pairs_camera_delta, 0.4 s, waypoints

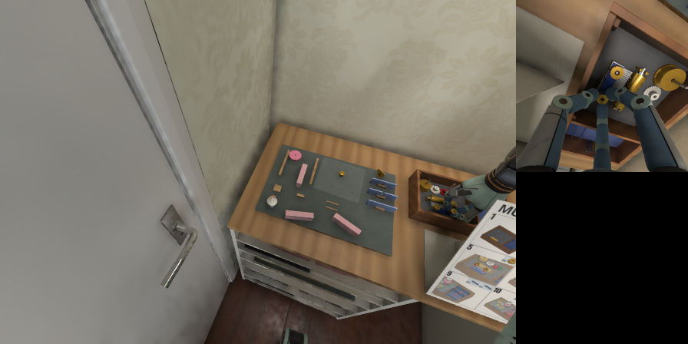R 588 116 703, 0 57 82, 42 -74 52, 15, tips 0 -14 148, 14 7 148, -13 9 147. Base. Camera 699, 0 -58 -82

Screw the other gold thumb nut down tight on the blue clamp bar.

position x=+0 y=+1 z=+1 rotation rx=-0.3 ry=+29.7 rz=+42.0 grip=-15 thumb thumb_x=+0 thumb_y=+10 thumb_z=-6 index index_x=-11 index_y=-6 index_z=-7 middle middle_x=+11 middle_y=-7 middle_z=-7 | base forward=+0 left=+0 turn_left=+0.0
